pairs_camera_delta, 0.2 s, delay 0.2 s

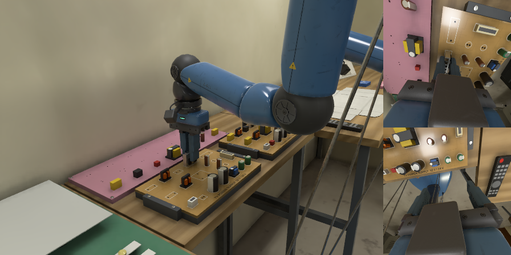R 374 -59 988, 4 94 33, 61 -29 74, 94. L -2 71 832, 4 94 33, 79 17 -59, 15. Camera 382, -4 -94 -34

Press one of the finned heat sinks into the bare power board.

R: position x=+1 y=+0 z=+0 | L: position x=+0 y=-1 z=+0 rotation rx=+0.2 ry=-0.1 rz=+0.2 grip=+15
